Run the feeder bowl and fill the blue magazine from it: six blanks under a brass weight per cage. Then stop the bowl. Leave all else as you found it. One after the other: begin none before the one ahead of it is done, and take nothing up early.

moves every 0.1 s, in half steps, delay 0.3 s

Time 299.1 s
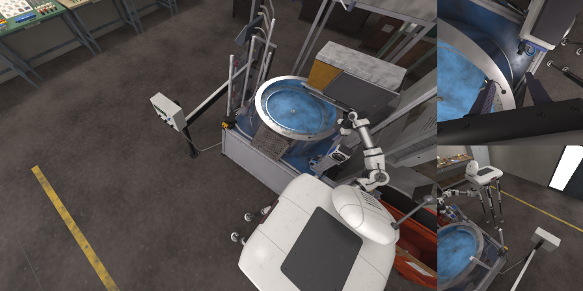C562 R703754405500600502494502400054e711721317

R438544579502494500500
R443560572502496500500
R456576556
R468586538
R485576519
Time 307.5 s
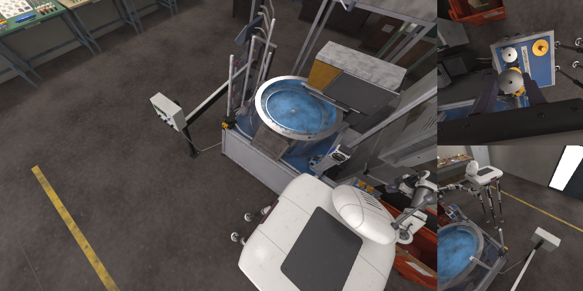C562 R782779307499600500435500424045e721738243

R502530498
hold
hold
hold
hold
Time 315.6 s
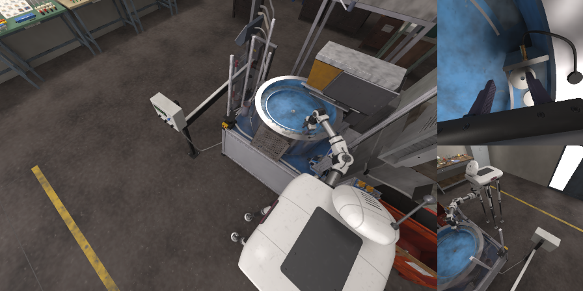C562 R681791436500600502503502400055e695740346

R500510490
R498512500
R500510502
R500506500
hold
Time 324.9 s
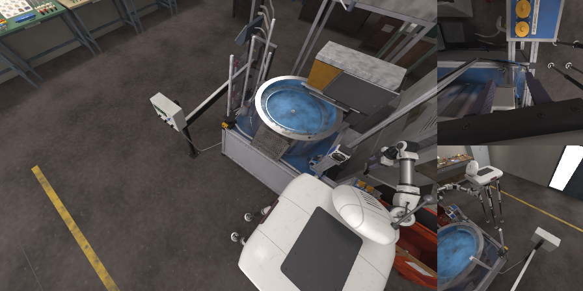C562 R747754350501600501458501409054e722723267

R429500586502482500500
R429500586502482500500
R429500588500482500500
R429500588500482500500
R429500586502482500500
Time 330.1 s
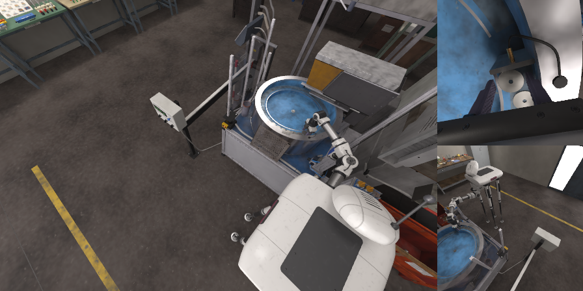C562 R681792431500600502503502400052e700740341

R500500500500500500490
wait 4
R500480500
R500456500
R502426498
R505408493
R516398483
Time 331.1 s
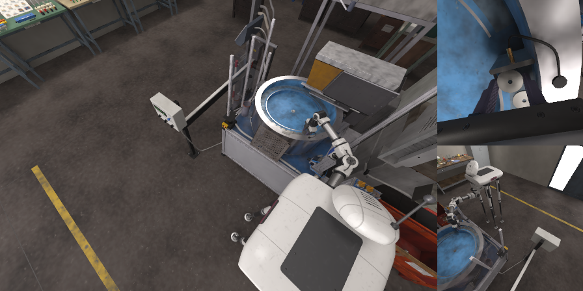C562 R681789431500600502503502400044e699738341

R525400470
R541412451500502500500
R553428437498506500500
R561446425498510500500
R566460420498512500500
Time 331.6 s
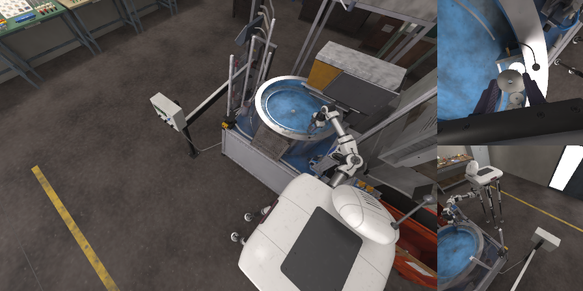C562 R684768428500600503503503400044e698728339

R570474416498514500500
R570482416498516500500
R571492414498516500500
R571496414500518502500
R571500412500518502500
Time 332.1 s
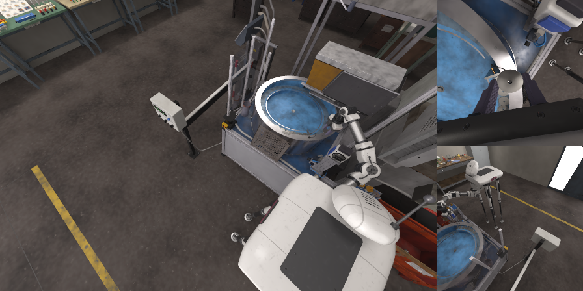C562 R699754409501600502495502400044e709721321

R571500412498518500500
R571500414498518500500
R571500414498518500500
R571500414498518500500
R571500414498516500500
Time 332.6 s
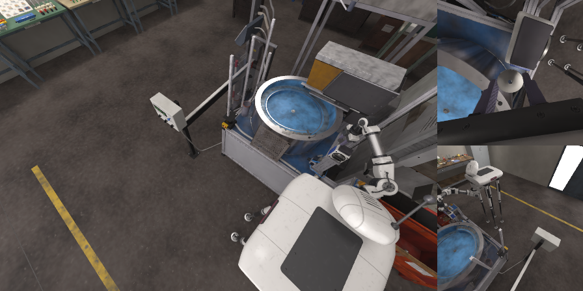C562 R720753383500600502478502403044e720721294

R571500414498516500500
R571500414498518500500
R571500414500518500500
R571502414500518500500
R571506414498518500500
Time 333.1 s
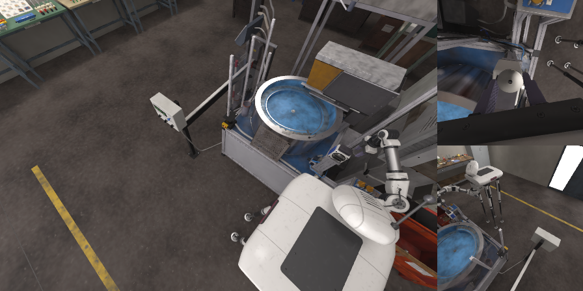C562 R738753361500600501463501407044e722722274

R571510414498518500500
R571516414498518500500
R571520416500518500500
R570526416500516498500
R566534418500516498500
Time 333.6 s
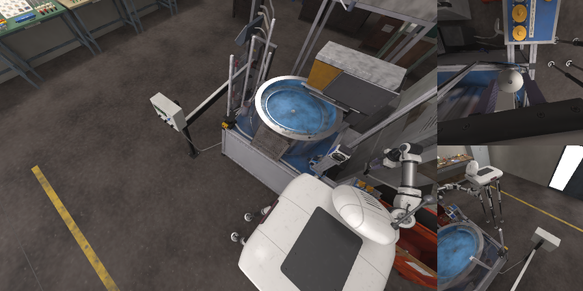C562 R757755338500600501448500415044e721725258

R562546421498514500500
R561556427498510500500
R555570437500506500500
R546582446500504498500
R532592460
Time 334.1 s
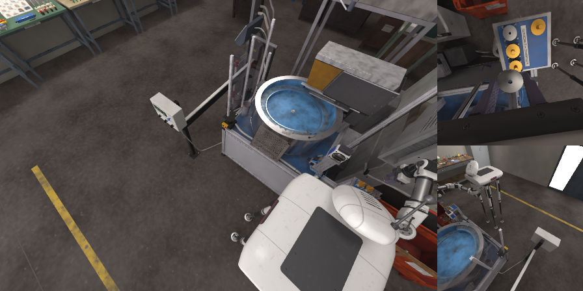C562 R772762319500600500437500422044e720729249

R522594472
R510580486500500500500
R503558495
R500530500
R500510500
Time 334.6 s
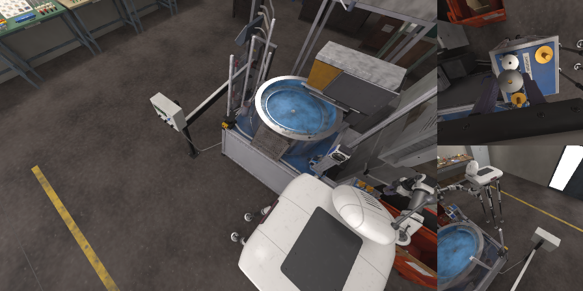C562 R783786306500600500435500424044e721742242

hold
hold
R500506500
R500514500
R500526500
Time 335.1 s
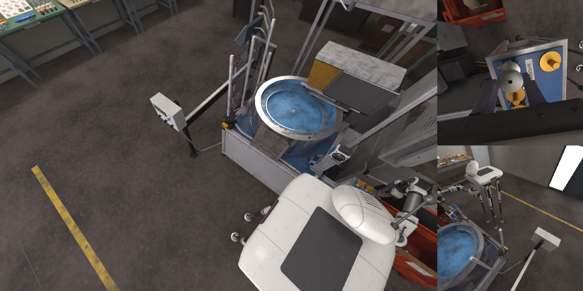C562 R784792305500600500435500424044e721744241

R500534500
R500538500
R500538500
R500530500
R500520500500500500510
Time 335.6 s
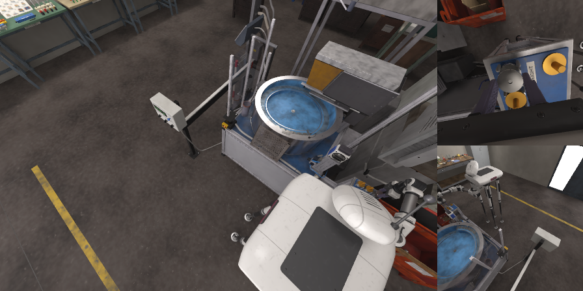C562 R784798305500600500435500424044e721747241

R500510500
hold
hold
hold
hold
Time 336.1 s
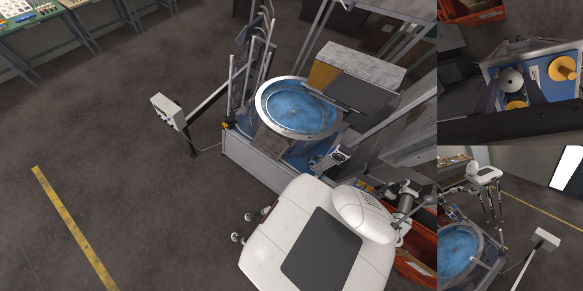C562 R784804305500600500435500424053e721750240

R500476500
R500452500
R498420502
R493402507
R486390516
R476392528
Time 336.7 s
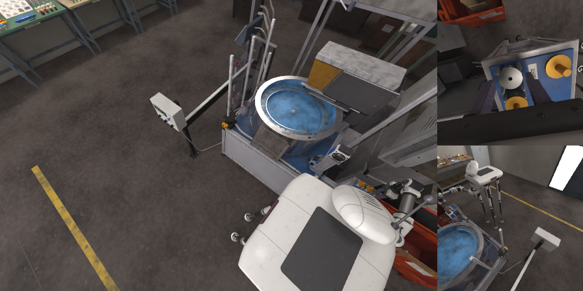C562 R784799305500600500435500424054e721748241

R465400544500498500500
R454412556500494500500
R444426568500490500500
R437438575500486500500
R432450584500484500500
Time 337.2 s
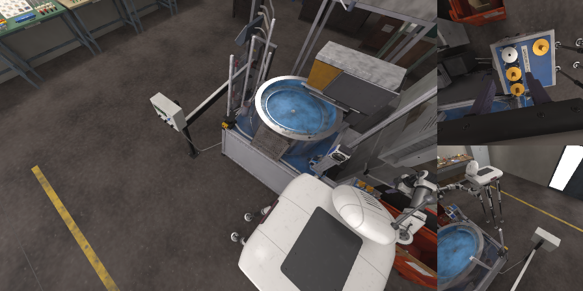C562 R779772311500600500435500424054e720734245

R431462586500482502500
R429472588500482502500
R427480589502482500500
R426486591502482500500
R426490591502482500500
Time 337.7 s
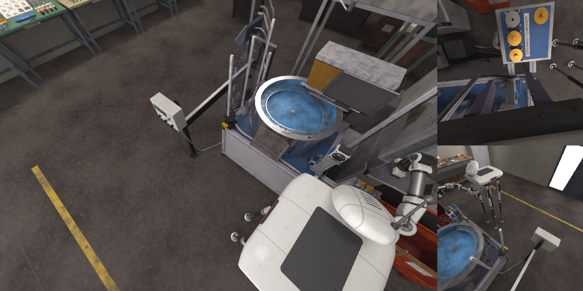C562 R761756333500600500447500415054e721725258

R426496591500480500500
R427498591500480500500
R426500591500482502500
R426500591502482502500
R426500591502482500500
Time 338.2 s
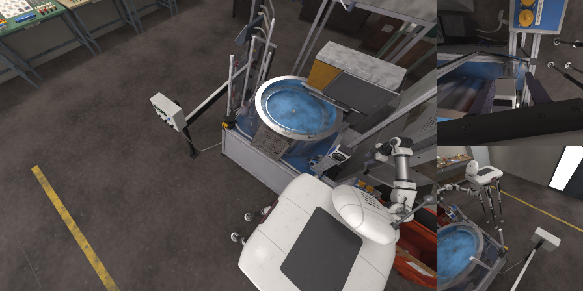C562 R741753357501600501462501408054e722722274

R426500591502482500500
R426500591502482500500
R426500591502480500500
R426500593502480500500
R426502593500482500500
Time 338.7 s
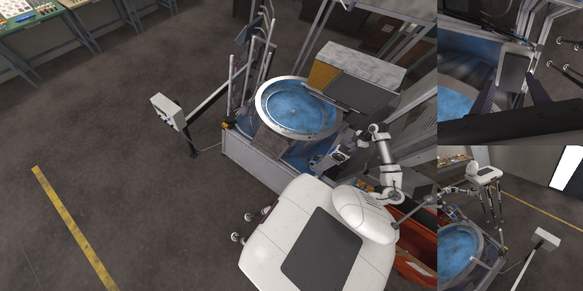C562 R722753381500600501477501403054e720721296

R426504591500482500500
R426508591502482500500
R427518589502484500500
R429528588502488500500
R432542584502492500500
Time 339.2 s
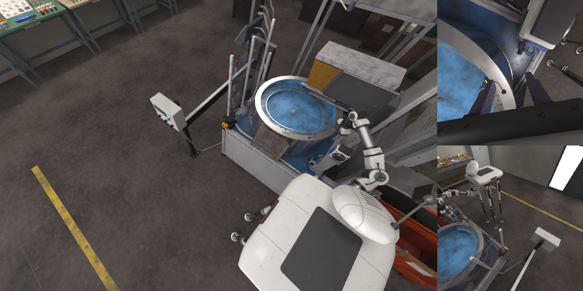C562 R705754402500600501493501400054e712721315

R437556577502494500500
R451576561
R465588544
R481582523
R491562509
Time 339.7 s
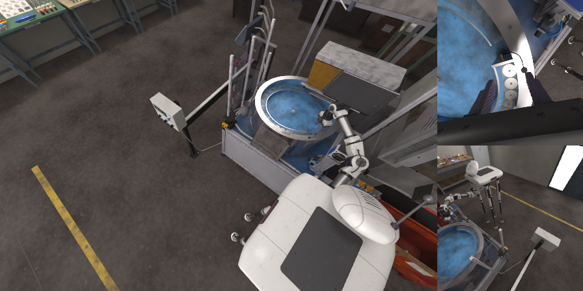C562 R685764426500600502503502400054e698728339

R500532502
hold
hold
hold
R500500500
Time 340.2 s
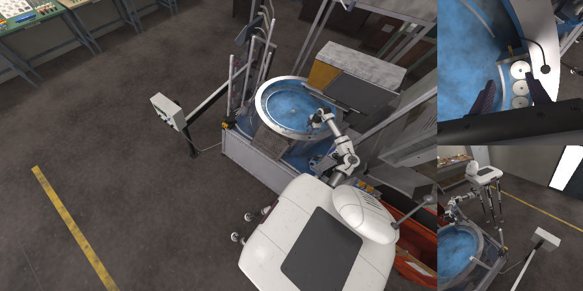C562 R681780431500600502503502400054e698734341

R500502500
R500508500
R498518500
R494532499
R494544499
R496544501
R498536502
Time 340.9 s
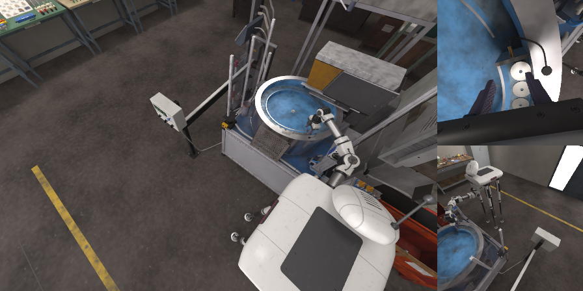C562 R681782431500600502503502400054e699736341

R498524500
R498514502
R502506514
R502504526
R502504528
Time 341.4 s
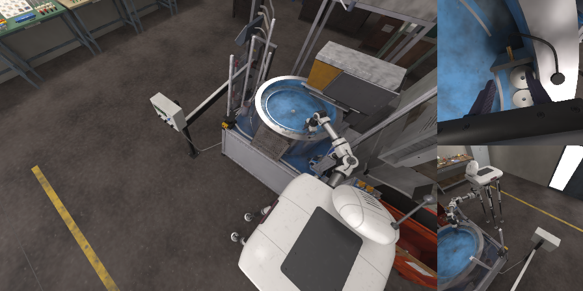C562 R680791431500600502503502400054e700739341

R502502524
R502498514
R503492504
R503490481
R502494463
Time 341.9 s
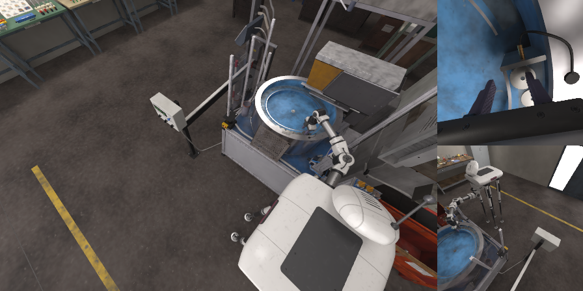C562 R681791436500600502503502400054e695740345

R501502469
R500510488
R498514500
R498512502
hold
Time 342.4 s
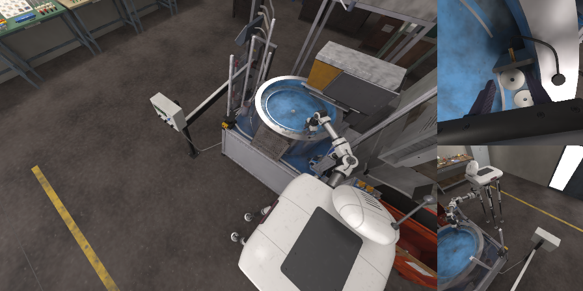C562 R681790431500600503503503400054e700739341

R500502500
hold
R500502500500500500460
R500502500500500500460
R500502500500500500460
hold
R500502500500500500460
R500502500500500500490
